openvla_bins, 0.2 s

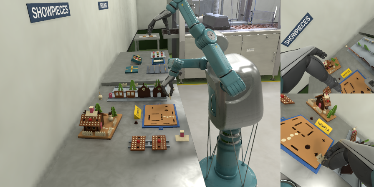R 207 9 1544, 27 93 24, -96 24 15, 1, tips 16 38 124, 20 55 125, 5 54 125. L 117 -369 1334, 0 92 39, 100 2 -5, 96, tips 15 12 123, 21 -106 124, 4 -106 125. Base. Camera 711, -6 -92 -39

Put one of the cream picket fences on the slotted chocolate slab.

127 150 99 126 131 123 0 128 128 128 128 128 128 128 128 128 128 128 128 128 128 128 255 128 128 128 128 128 128 128 128 128 128 128 128
